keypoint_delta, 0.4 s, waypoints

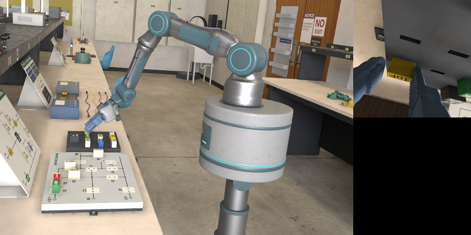R -365 549 1798, -65 75 -15, 22 0 -97, 44. Base. Camera 597, 2 24 97, 100 -9 0

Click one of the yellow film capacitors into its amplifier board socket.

R500500500509502462491501540 B500501500
